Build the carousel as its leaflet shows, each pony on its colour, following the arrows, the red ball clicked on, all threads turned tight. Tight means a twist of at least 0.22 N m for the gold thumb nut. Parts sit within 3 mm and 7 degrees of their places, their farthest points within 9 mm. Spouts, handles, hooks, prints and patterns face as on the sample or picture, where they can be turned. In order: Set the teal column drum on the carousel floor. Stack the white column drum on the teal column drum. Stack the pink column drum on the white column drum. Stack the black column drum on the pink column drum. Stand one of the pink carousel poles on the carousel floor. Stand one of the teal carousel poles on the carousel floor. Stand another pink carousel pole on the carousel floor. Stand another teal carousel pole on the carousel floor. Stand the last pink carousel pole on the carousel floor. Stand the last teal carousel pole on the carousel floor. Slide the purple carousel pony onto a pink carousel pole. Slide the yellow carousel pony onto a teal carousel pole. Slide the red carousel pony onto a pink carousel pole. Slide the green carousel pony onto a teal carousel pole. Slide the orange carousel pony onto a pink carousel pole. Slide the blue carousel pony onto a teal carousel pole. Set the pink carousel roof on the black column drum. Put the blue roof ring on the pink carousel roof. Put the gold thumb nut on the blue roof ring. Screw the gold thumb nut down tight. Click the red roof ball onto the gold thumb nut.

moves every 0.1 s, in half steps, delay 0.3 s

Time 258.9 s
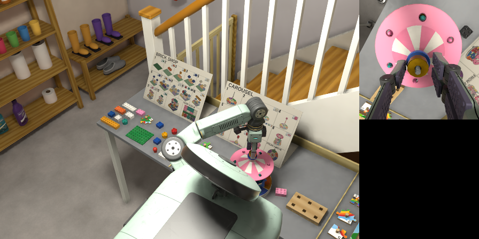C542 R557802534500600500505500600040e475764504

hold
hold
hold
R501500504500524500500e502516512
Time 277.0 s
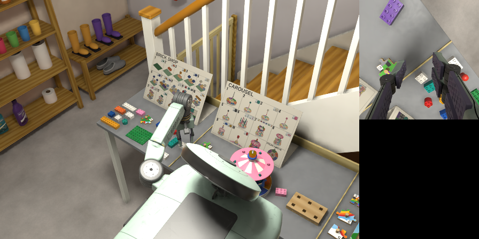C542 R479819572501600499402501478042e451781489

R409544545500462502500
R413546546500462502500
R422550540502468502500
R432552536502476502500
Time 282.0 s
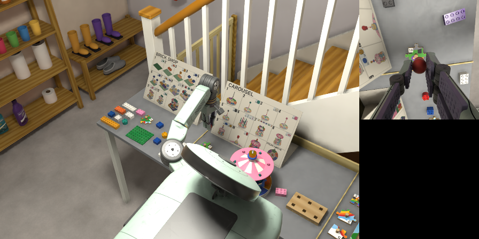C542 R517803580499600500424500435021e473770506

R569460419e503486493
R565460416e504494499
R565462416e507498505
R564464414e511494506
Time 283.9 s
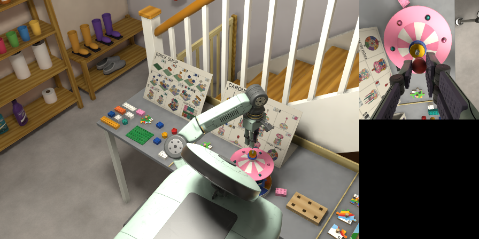C542 R555786534500600500424500435021e478763506

R505508497
R511516496
R509522496
R504524497
R500526500
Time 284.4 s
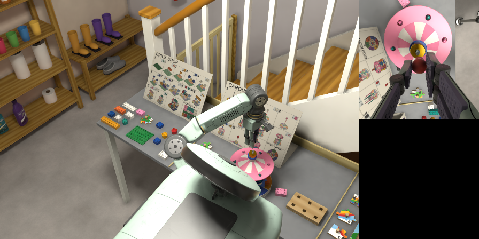C542 R556787534500600500424500435021e479763507

R500524500
R500524500
R500522500
R500520502
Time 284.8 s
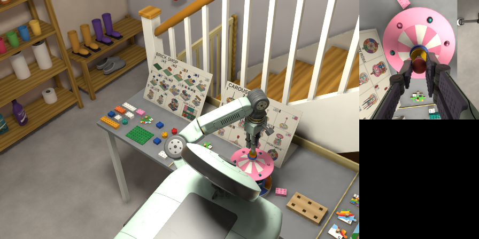C542 R557792533500600500424500435021e478766508

R500522500
hold
R500522502
hold
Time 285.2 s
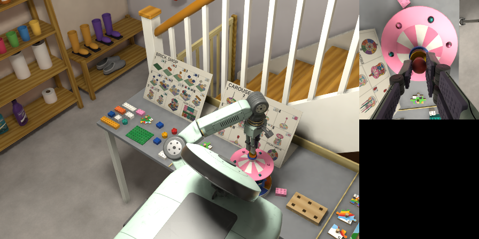C542 R557795533500600501424501435021e477767508

hold
R500514502
R500508502
R500502500
R500496500
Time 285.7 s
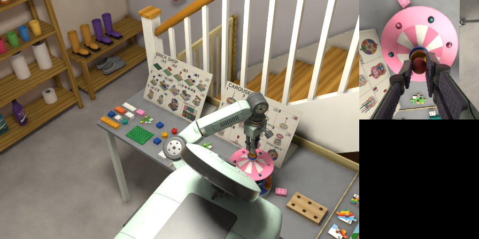C542 R557795533500600500424501435021e477767508

R500494500
hold
hold
hold
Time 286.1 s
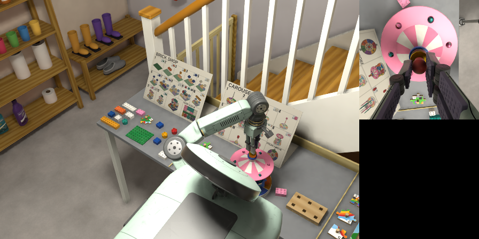C542 R557795533500600500424500435021e477767508

R500506500
R500510500
R500514500
R500516500
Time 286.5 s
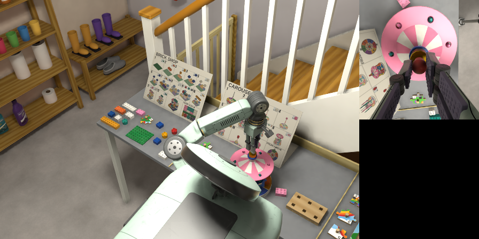C542 R557794533500600500424500435021e477767508

R500522500
R500526502
hold
hold
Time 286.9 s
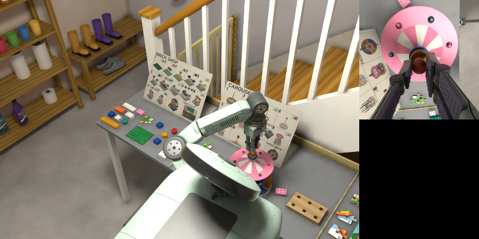C542 R557795533500600501424501435021e477767508

hold
hold
R500516502
R500508502
R500502500
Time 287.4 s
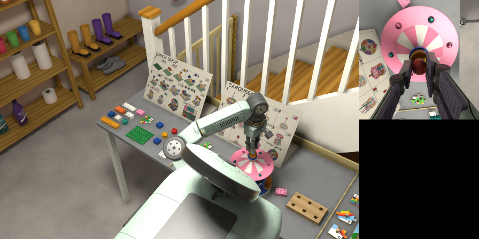C542 R557796533500600501424501435021e477767508

R500498500
R500496500
hold
hold
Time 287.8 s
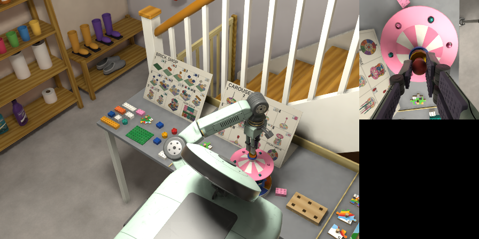C542 R557796533500600500424500435021e477767508

hold
R500500500500500500515
hold
hold
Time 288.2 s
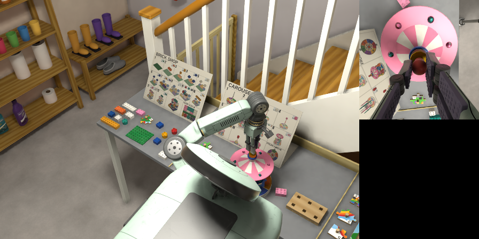C542 R557795533500600500424500435021e477767508

hold
hold
hold
R498488500
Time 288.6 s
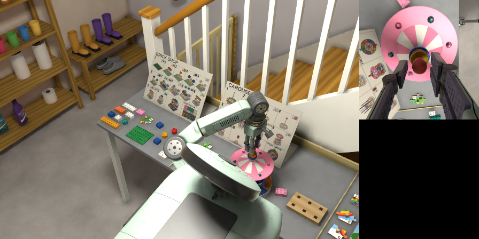C542 R557795533500600500424500435036e477767508

R498474498
R499466496
R500470498
R500482500
hold
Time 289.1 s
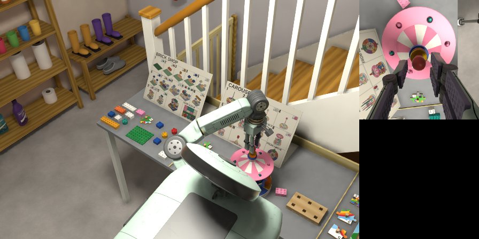C542 R557790533500600500424500435036e478765507

hold
R498502500500500500464
hold
R500500500
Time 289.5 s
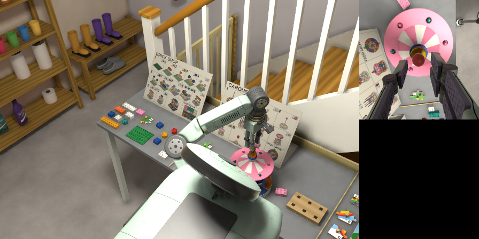C542 R557788533500600500424500435036e479764507

hold
hold
hold
hold
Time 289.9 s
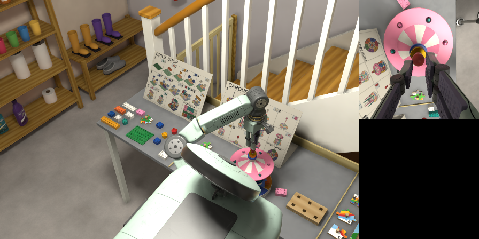C542 R557788533500600500424500435012e479764507

hold
hold
R500506500
R500512500
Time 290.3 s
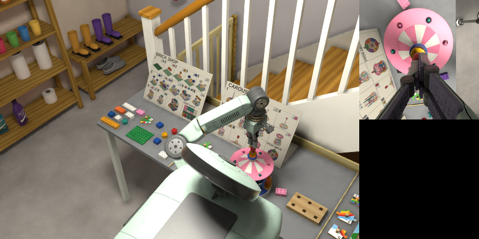C542 R557788533500600500424500435000e479764507

R500518500
R500518500
R500518500
R500518500
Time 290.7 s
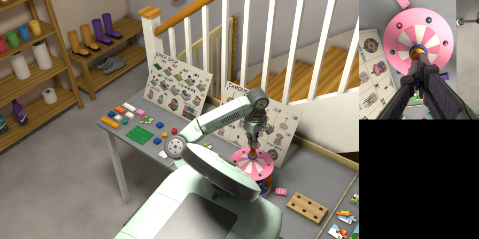C542 R557790533500600500424500435000e478765507

R500526500
R500530500
hold
R498530502
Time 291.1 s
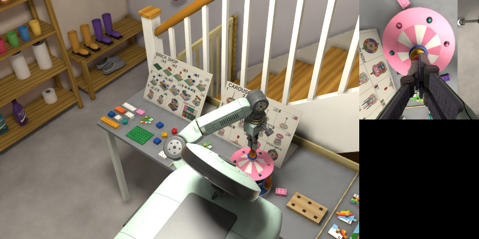C542 R557791533501600501424501435000e477766508

hold
hold
R500518500496500503540
R500506500496500503540
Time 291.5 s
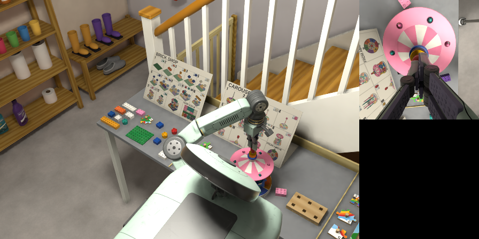C542 R557792533501600501424502435000e477766508

R500480500498500502540e507482494
R502452500498500500540e514470491
R508436490500500500540
R516436480500500500540
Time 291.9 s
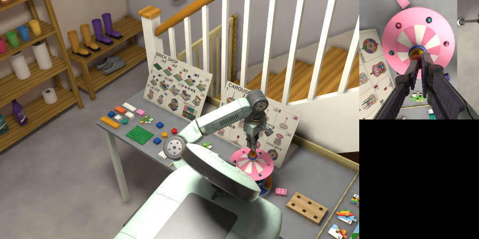C542 R557789533500600500424500435023e478765507

R533450461500500500533e533472503
R546464446e539482512
R553478438e539484510
R549486441
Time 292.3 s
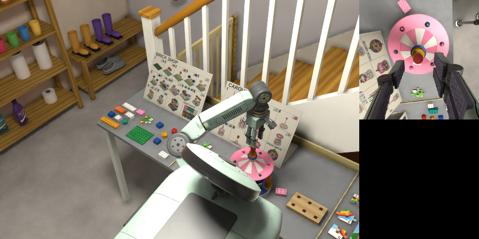C542 R560778529500600500424500435056e483758506

R536494456
R525498472
R512500489
hold
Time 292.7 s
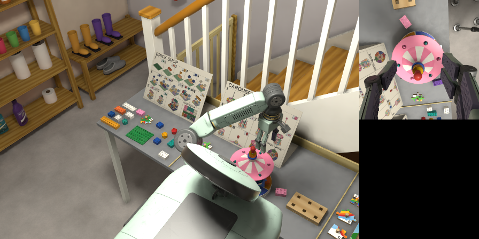C542 R570774517500600500424500435070e490754507

hold
hold
R491504508500500500466
R484508520
R469514537
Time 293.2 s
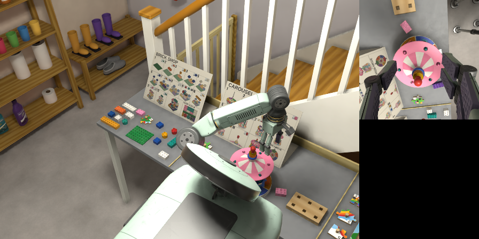C542 R571774516500600500424500435070e491754507

R458520553
R449532561
R449544561
R461554547
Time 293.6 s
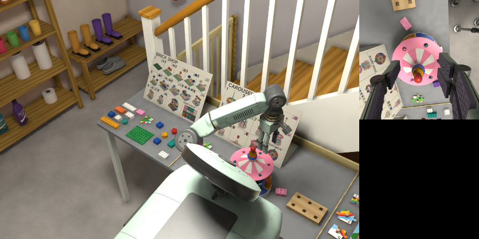C542 R567776521500600500424500435052e487758508

R477556529
R492548512
R497540505
R498532500e489510498
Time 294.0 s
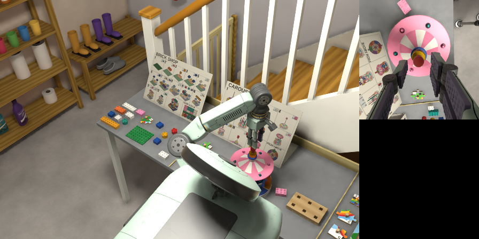C542 R558786532500600500424500435037e480767510

R500526498
hold
R500504500
hold
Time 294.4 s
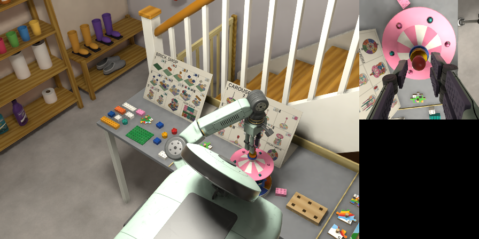C542 R557794533500600500424500435036e478770510

hold
R502500500
R502500500500500500476
R502500502
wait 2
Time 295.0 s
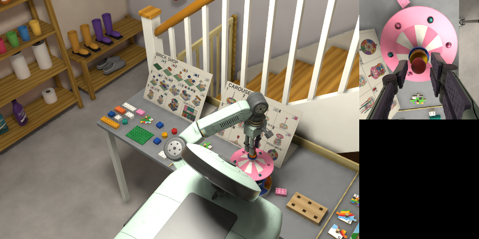C542 R557795533500600500424500435036e478770510

hold
hold
hold
hold
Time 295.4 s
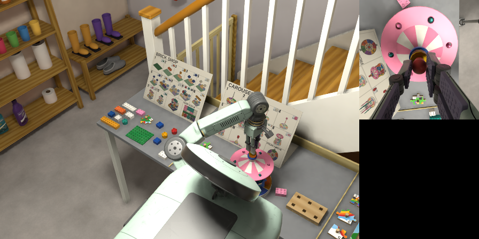C542 R557795533500600500424500435022e478770510

hold
hold
R500498500
hold
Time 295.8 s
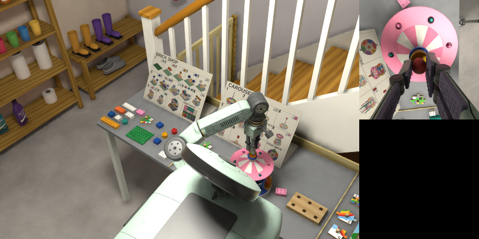C542 R557795533500600500424500435021e478770510

hold
R500498500500500500515
R500500500
hold
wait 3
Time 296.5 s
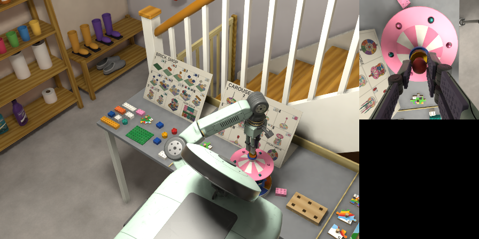C542 R557795533500600500424500435032e478770510

hold
R500486500500500500534
R502470500
R501448496
R502434489
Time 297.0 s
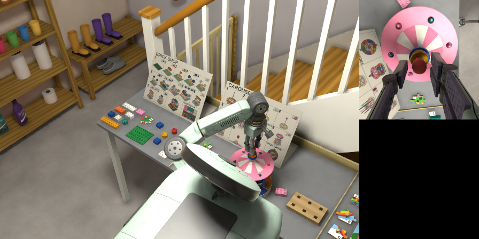C542 R557794533500600500424500435037e478770510

R505436464
R512446438
R514464418
R515480413
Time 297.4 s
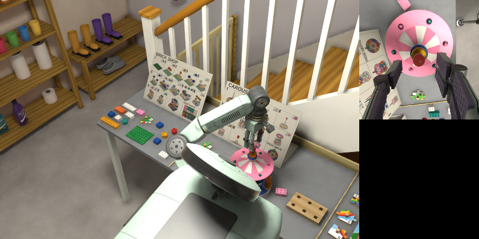C542 R558782530500600500424500435067e481763508

R512490428e503488493
R507496456
R504500481
hold
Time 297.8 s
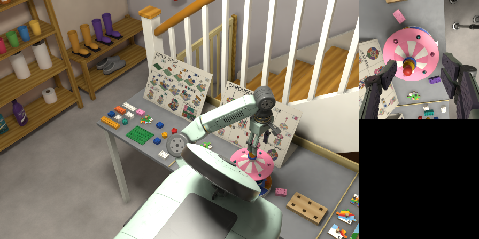C542 R561776513500600501424501435070e482758505

hold
hold
hold
hold
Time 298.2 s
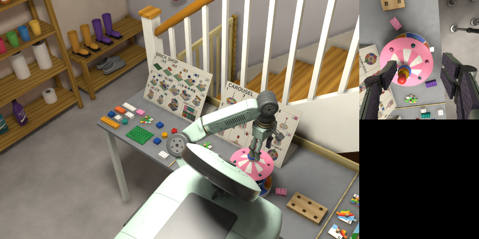C542 R561776511500600500424500435070e482758505

hold
hold
hold
hold
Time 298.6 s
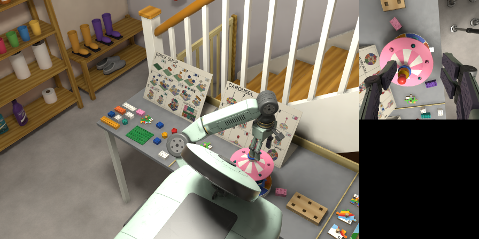C542 R561776511500600500424500435070e482758505

hold
hold
hold
hold
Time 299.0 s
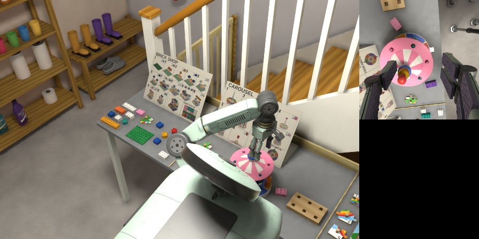C542 R561776511500600500424500435070e482758505

done
